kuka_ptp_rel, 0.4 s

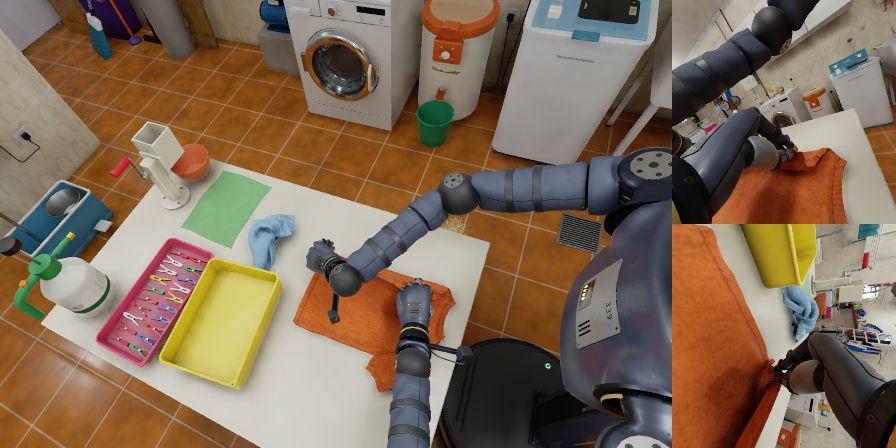R joints 68 1 -88 57 20 -88 48, 659 -74 928, 0 -63 -78, 100 2 -2, 0, tips 14 41 125, 22 52 126, 2 47 124, -13 47 122, -28 48 109. L joints 62 42 -102 112 51 1 18, 393 -51 951, 0 -60 -80, -32 76 -57, 0, tips 15 -40 125, 22 -53 126, 5 -50 125, -13 -47 121, -28 -49 110. Torso joints 779. Base. Camera 357 332 1879, 29 -45 -84, -92 -36 -12

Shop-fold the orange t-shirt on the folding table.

R: PTP_REL {A1 -0.45, A2 -3.53, A3 -1.27, A4 -4.47, A5 -1.03, A6 0.09, A7 -0.74}
L: PTP_REL {A1 2.81, A2 0.91, A3 -7.51, A4 -3.24, A5 -2.20, A6 11.19, A7 1.67}
L: GRIP(0.4)
